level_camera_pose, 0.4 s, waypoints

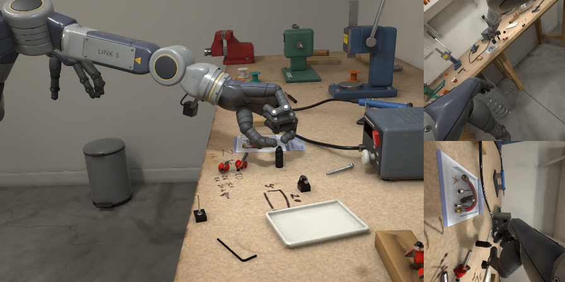R 102 257 652, 38 66 -64, 90 -12 41, 1, tips 17 35 106, 18 59 108, 6 43 74, -10 40 66, -21 39 60. L -356 222 998, 4 100 -8, -95 6 31, 96, tips 15 12 123, 21 -106 124, 4 -106 125, -13 -107 122, -28 -104 102. Camera 298, -2 35 94, 100 7 0
R525564413538566436590488541001t500500500i500500500m500500500r500500500l500500500 L411556499504600492405506531096t500500500i500500500m500500500r500500500l500500500

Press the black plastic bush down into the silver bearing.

R524564410538566436590488541001r500500499 L411556499504600492405506532096
